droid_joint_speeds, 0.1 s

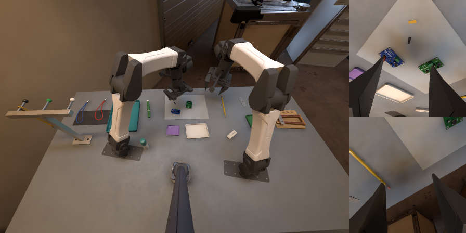R joints 22 33 65 74 90 35, 439 -124 108, 15 5 -99, 23 97 9, 75. L joints 33 30 76 77 78 -105, 399 86 76, -16 -15 -98, 67 -74 0, 75. Camera -91 11 631, 53 8 -84, 15 -99 0

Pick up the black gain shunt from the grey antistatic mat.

[0.00, 0.00, 0.00, -0.01, 0.01, 0.02, 0.00, 0.00, 0.00, 0.00, 0.00, 0.00, -0.10, 0.00]
